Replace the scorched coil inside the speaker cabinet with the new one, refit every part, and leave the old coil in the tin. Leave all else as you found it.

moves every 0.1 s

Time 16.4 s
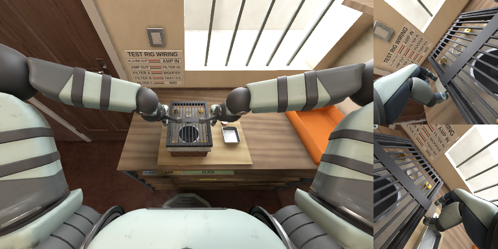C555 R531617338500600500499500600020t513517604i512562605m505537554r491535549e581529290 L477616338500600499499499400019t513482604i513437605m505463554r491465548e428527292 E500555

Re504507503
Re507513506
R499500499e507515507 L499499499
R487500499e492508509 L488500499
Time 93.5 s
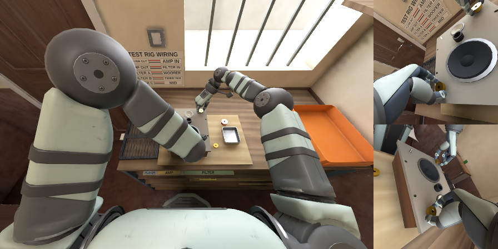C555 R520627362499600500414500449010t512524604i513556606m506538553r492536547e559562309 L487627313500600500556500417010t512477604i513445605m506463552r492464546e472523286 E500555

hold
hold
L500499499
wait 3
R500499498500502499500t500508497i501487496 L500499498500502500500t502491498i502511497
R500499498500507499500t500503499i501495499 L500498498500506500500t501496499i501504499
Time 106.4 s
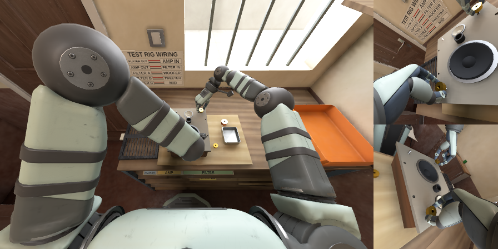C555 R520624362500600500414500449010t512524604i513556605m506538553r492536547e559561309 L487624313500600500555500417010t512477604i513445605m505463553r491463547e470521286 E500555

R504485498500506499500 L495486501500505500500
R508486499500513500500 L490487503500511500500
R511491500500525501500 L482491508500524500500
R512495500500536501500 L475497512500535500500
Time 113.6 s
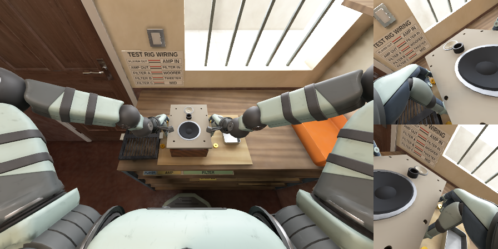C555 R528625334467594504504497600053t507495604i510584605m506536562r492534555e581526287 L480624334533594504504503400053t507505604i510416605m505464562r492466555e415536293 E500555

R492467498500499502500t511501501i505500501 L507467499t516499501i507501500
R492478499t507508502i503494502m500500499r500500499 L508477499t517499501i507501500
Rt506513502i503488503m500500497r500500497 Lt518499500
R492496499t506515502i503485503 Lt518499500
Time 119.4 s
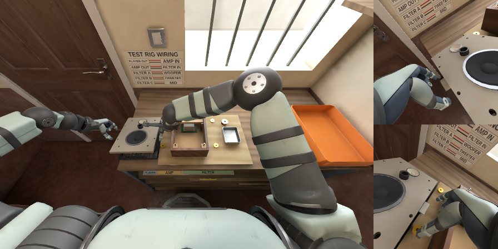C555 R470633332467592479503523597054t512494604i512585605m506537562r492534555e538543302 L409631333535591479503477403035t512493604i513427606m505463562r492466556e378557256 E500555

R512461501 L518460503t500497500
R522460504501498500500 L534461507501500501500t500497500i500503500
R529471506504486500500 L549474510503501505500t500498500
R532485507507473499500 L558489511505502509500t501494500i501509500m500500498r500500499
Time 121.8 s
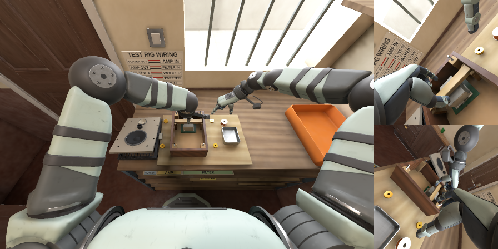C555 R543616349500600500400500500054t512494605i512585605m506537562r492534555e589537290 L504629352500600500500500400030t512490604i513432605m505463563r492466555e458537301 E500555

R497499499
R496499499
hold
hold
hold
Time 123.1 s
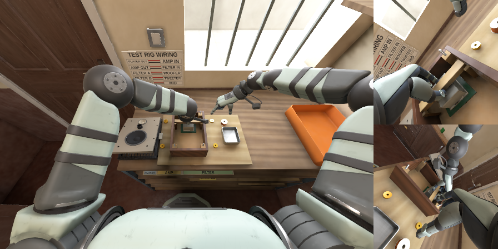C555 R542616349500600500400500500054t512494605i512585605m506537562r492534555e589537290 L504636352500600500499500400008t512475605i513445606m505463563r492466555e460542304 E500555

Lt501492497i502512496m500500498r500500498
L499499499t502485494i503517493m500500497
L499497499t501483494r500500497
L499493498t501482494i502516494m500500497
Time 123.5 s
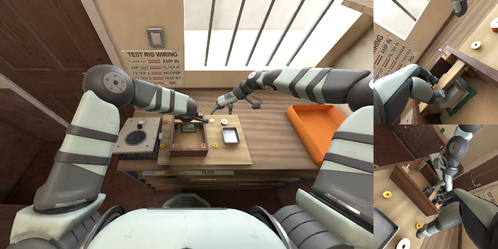C555 R542616349500600500400500500054t512494605i512585605m506537562r492534555e589537290 L504636352500600500499500400007t513476604i513449605m506463560r492466553e459542303 E500555

L499488498r500500498
L500483499m500500497r500500498
L500475499i503516494r500500498
L498467501
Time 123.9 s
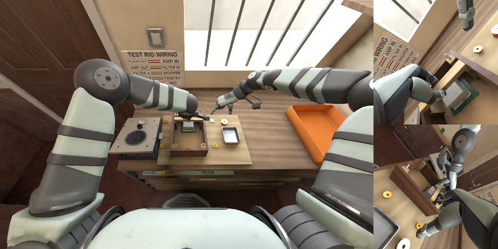C555 R542616349500600500400500500054t512494605i512585605m506537562r492534555e589537290 L504629352500600500499500400007t512475604i513448605m506463557r492466550e458538301 E500555

L493462510t502483495m500500498r500499498
R496499499 L488463520
R483501500 L481477533500499500500
R467504501 L475491544m500500498r500499498e490514509
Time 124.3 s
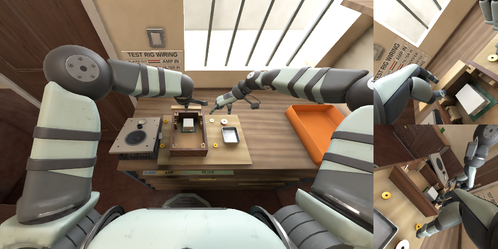C555 R539616349500600500400500500054t512494605i512585605m506537562r492534555e587537292 L500615361500600500500500400007t512475604i513448605m506463555r492465549e454532299 E500555

R452506502 L472500549
R443506503 L472502549
R439507502 L474506544
R443509501e467514519 L479512536
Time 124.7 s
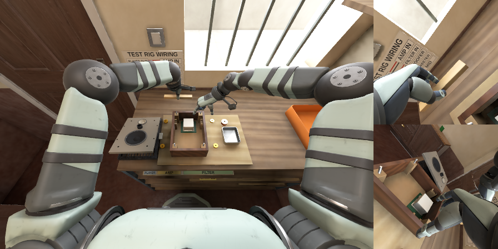C555 R518620350500600500400500500054t512494605i512585605m506537562r492534555e576539298 L490616382500600499500499400007t512475604i513448605m506463553r492464547e453541303 E500555

R454518500e472520518 L487524522
R467528500 L494536509
R483533500 L499542501
R494530499 L500543498
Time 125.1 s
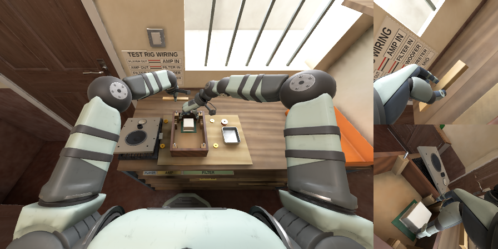C555 R503630351500600500400500500054t512494605i512585605m506537562r492534555e566547304 L486630389500600500500500400007t512475604i513448605m506463553r492464547e455553308 E500555

R500518499 L500542497
L500541498
L500535498
R500499498 L499529498
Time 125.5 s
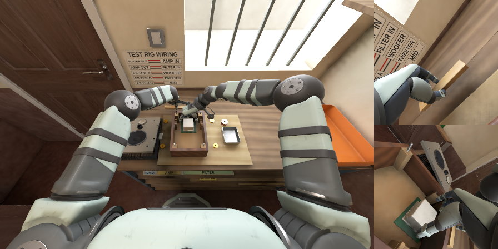C555 R503635351500600500400500500054t512494605i512585605m506537562r492534555e566550305 L486648388500600500500500400007t512475604i513448605m506463553r492464547e456565309 E500555

L499521498
L499514498
L500506498
L500502498
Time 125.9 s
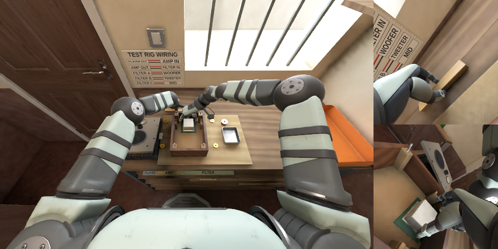C555 R503635351500600500400500500054t512494605i512585605m506537562r492534555e566550306 L486654389500600500500500400007t512475604i513448605m506463553r492464547e457570310 E500555

Lt503483494m500499499r500499500
hold
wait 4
R501500499
hold
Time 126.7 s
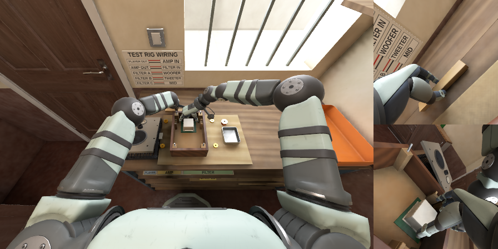C555 R503635351500600500400500500054t512494605i512585605m506537562r492534555e566550306 L486654389500600500500500400007t512475604i514449605m506462553r492464547e458570310 E500555

hold
hold
R500508501500499500500t500503500i500495500 Lt502491498i501508498
R501517502t500507500i500492500 L500501498t500499500i500501500
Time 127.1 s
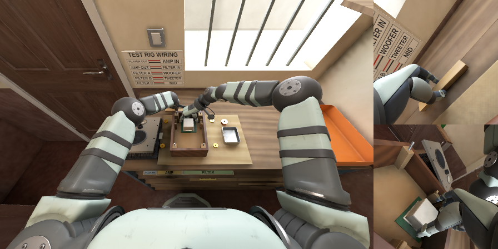C555 R503638352500600500400500499051t513496605i512581605m506537562r492534555e565551306 L486654389500600500500500400008t512476604i513448605m506462553r492464547e458570310 E500555

R501519501t500509500i500490500 L500501498t500501500i500499500
R500514500t500510500i500490500 L500500498
R500507498t500510500i500494500 Lt500500499i500499500
R500502498t500503500i500499500 L499496497t500500499i500498500
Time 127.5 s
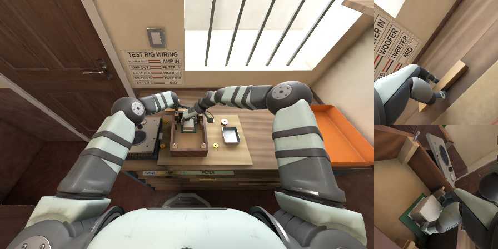C555 R503643352500600500400500499036t512506605i512573605m506537562r492534555e564555307 L486654389500600500500500400011t512478604i513447605m506462553r492464547e458570310 E500555

Rt500498500i500498500 L499485498500502500500t500504500i500494500
R500499499500499500500t501503500i501492500r500500499 L500471499500505500500t501509500i500489500m500501504r500501504
R500496499t501510500i501487500m500500497r500500497 L500457499500508500500m500500505
R500492499t500514499i501484499 L499449498500510500500t500504500i499494500m500500505r500501504
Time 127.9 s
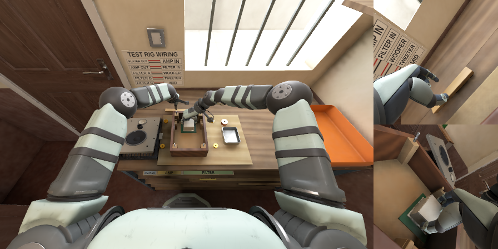C555 R503642351500600500400500498035t513507605i513571605m506537560r492534554e564555307 L486641388500600500491500400023t513486604i513437605m506463557r492465550e455561309 E500555

R500486499r500500498 L498446496500510500500m500500505r500501504
R500482498t500514499i501485499m500500497r500500498 L497448492500512500500t500500501m500501504r500501504e481468492
R500477495r500500498 L492457484499520500500m500501504r500501503
R500474490m500500497r500500498 L486469475499529500500r500501502
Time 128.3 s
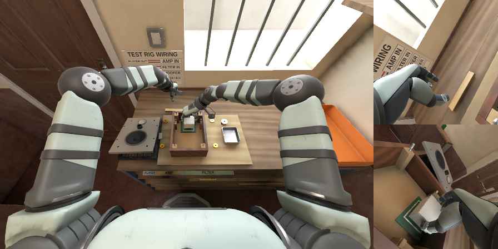C555 R503634351500600500400500498034t513506605i512570606m506537557r492534551e565550305 L484621384499600500467500406024t513486605i512436605m506464562r492466555e445545305 E500555

R499482474500501500500m500500497r500500498 L481482465499537499500
R499495458 L479491459499541499500
R500509457500501500500m500500498r500500498e515494494 L478496456500543499500
R501518467500501500500e510505500 L478497455500544499500
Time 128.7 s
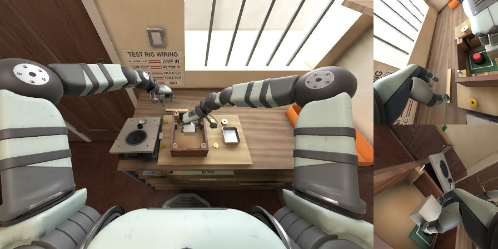C555 R503634336500600500400500500034t513506605i512570606m506537554r492534549e572543302 L475617367500600501419501441023t513486605i512436605m506464562r492467555e426537299 E500555

R502525482 L477498455499544500500
R501527493m500501499r500501499 L478498457499541500500
R501521497 L482499463499534500500
R500512498 L486498472499525500500
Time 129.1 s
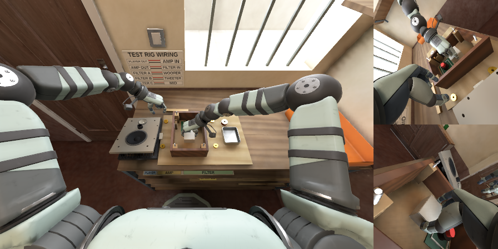C555 R504643333500600500400500500035t512506605i512570606m506538553r492535548e572548303 L467617351500600501400500492023t513486605i512436605m506464562r492467555e418534293 E500555

L493498484499514500500
R501501499r500501499 L498500494
L500501499
hold
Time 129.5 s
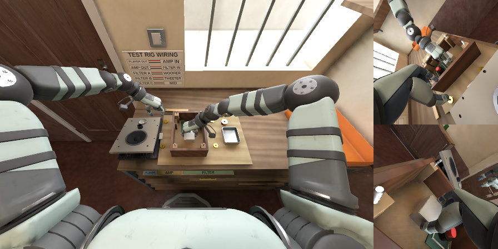C555 R503644333500600500400500500035t512506605i512570606m506538553r492536547e572549304 L465616349500600500400500500023t513486605i512436605m506464562r492467555e417534293 E500555

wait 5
Lt500501500i500498501
Lt500506500i500492501
L500500499t500515501i500484501
Lt500520499i500480498
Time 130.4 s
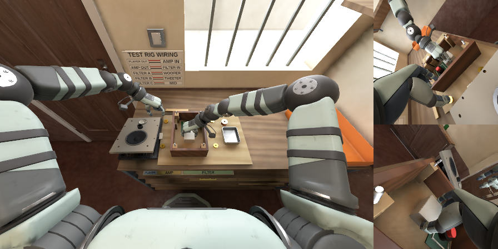C555 R503644333500600500400500500035t512506605i512570606m506538553r492536547e572549304 L465617349500600500400500500035t513492605i512426607m506464562r492467555e417534293 E500555

Lt500518498i501485497
hold
hold
hold
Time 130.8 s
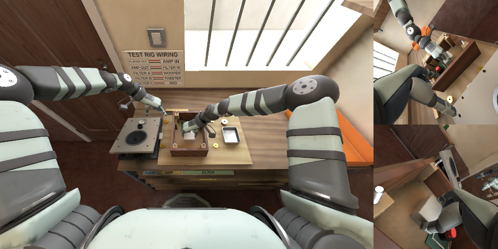C555 R503644333500600500400500500035t512506605i512570606m506538553r492536547e572549304 L465617349500600500400500500058t513510603i513415605m506464562r492467555e417534293 E500555

hold
L514500501t500497501i499503500
L529502502t500494501i499506497
L542503504t500492499i500508492
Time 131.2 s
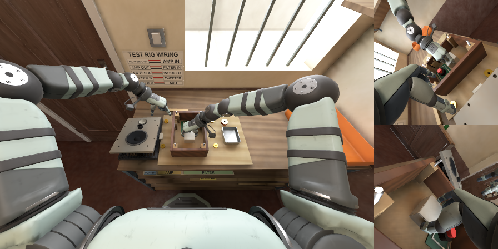C555 R504644333500600500400500500035t512506605i512570606m506538553r492536547e572549304 L473617350500600500400500500050t513506604i512422605m506464562r492467555e420535295 E500555

L549504505t500490494i500508489
L553504504t500489489i500507488e529511516
L551505504501500500500t500489488i500508493e529513515
L544509503t500490491i500504496
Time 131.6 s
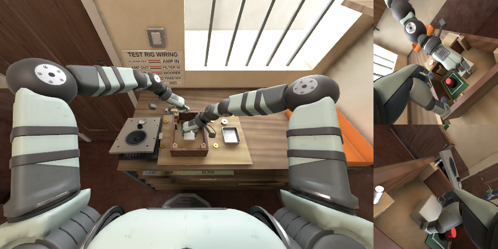C555 R503644333500600500400500500035t512506605i512570606m506538553r492536547e572549304 L494620352500600500400500500031t513491593i513432592m506464562r492467555e432538301 E500555

L535513502t500495496i501503499
Rt502515499i501486498 L524517502t500497499i500504500
L516521501i500501500
L510525500t500496499i500503499m500500499r500500499
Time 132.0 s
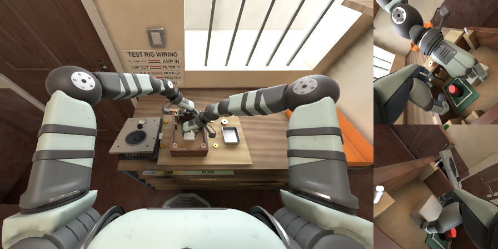C555 R503644333500600500400500500035t513507605i512570605m506538553r492536547e571549304 L504628352500600500400500500025t513487591i513435592m506464562r492467555e440544305 E500555

L505527499t500498500i500501500m499500500r500499500
L501526499t500499500i500503500
L500522498t500501500i500500501r500500501
L499513499t501500500i500502500
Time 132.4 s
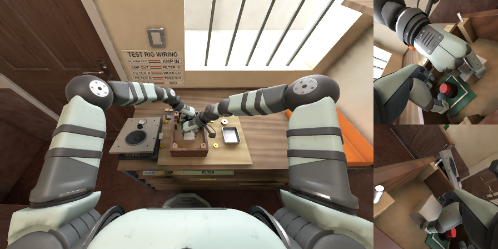C555 R503644333500600500400500500035t513507605i512570605m506538553r492536547e571549304 L505638352500600500400500500022t513486591i513437592m505464562r492466555e443551308 E500555

Li500499500
hold
L500499498
Rt501520498i502480497r500500501 L500500499t500499500i500502500
R501502499t503537491i505464490m500500501 L500507499t500495500i500505500
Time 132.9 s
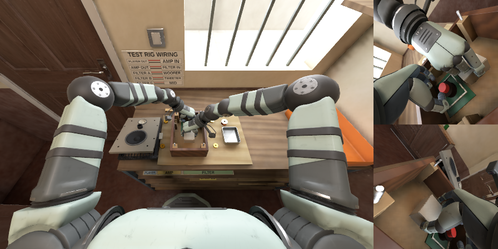C555 R503644333500600500400500500034t513507605i513570605m506538553r492536547e571549304 L505639353500600500400500500021t514485591i514438592m505464562r492466556e443552308 E500555

R501503499t506553478i508450476 L500513499
R501505498i504450475 L500514499t500496500i500505500
R501506498t506553477i500449473m500500499 L500511500i500505500
R500508500t508548480i504450477r500500499 Lt500498500i500505500
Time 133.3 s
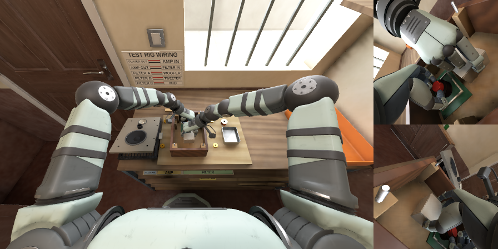C554 R503644333500600500400500500031t510511604i515573604m506538553r492536548e571549305 L505644353500600500400500500013t514480591i514444592m505464562r492466556e443556310 E500555

R499509500t508540486i504454483 L499502500t501498500i501505500
Rt505534490i502459489m500500499r500501499 Lt501497500i501505500
Rt504526494i502467494m500501499r499501499 Lt500501500i501505500
Rt503518498i500476498m500501498 Lt500496498i501505497r500500499
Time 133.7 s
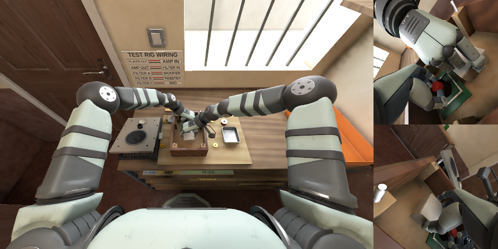C554 R503645333499600501400499499034t511508604i516570605m506538552r491537546e571550305 L505645353500600500400500500010t514479591i515447593m505464562r492466556e444556310 E500555

Rt502511499i497485499m500500499 Lt501485493i502514491m501500498r500500498
Rt502509500i498489500 L499500500t503476487i505521483m501500497r500500497
Rt502513500i499485499m500499501 Lt504472483i507525479
Rt503525497i502474495m500499503r501499502 Lm500500497r500500498
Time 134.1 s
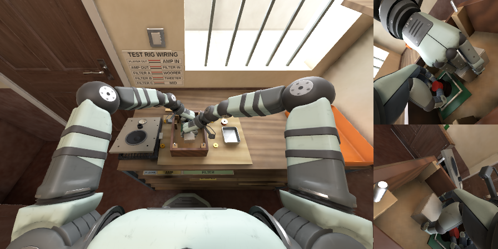C555 R503646333499600500400499499035t511507604i513570605m506538552r491537546e571550305 L505645353500600500400500500008t515476590i515447592m506464559r492466553e444556309 E500555

Rt504542488i504459486 L499499500t504471481i507527477m500500497r500500498
Rt507553478i507449475 L499494500r500500498
Rt507553477i506449474 L500489500m500500497r500500498
Ri506448473m500500499r500500499 L500483500500500500500
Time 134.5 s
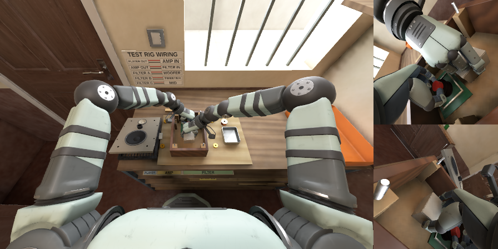C555 R503646332500600500400500500031t511511604i514572604m506537554r492536548e571550304 L505642353500600500400500500007t515475591i515446593m506464556r492466550e443555309 E500555

Rt505546482i505450479 L500479500i507528475m500500497r500500498
R499501500t503537488i504455485 L499485499t503474482i507527477r500499498
Rt503529493i503461491m500501498r500501499 L499490499t502478486i506525481m500500498r500499498
R499500500t502521496i502469495 L499495499t501482489i505522485m500499498r500499498
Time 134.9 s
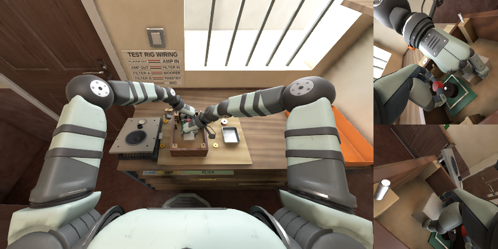C555 R503646333500600500400500500033t511510604i514571605m506538552r492536547e571550305 L505637353500600500400500500008t515476591i515447593m506464553r492465548e443551308 E500555

R499499500t501513498i501478498r499501499 L500497499t501486492i504518489r500499498
Rt500510499i501485499 Lt501487493i504517490m500499499
Rt500509500i500488500m500500501 Lm500499500r500499499
Rt501516499i501482498m500499502r500499501
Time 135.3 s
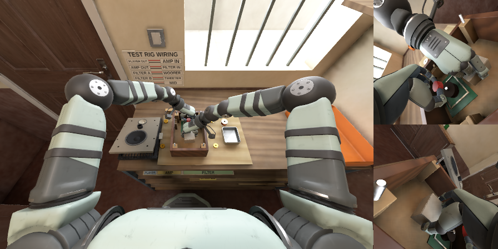C555 R503646333500600500400500500035t510506604i514570605m506538552r491537546e571550304 L505636353500600500400500500009t515476591i514447593m506462552r492464546e443550307 E500555

Rt502530495i502470493r501499502
Rt502529495i502471494 L500497499t500488494i503514491
Rt501510499i501490499m500501500r500500499 L499484499t500490495i503512493
Rt501499500i500501500m500501499r499501498 L496470499t499492496i502510494
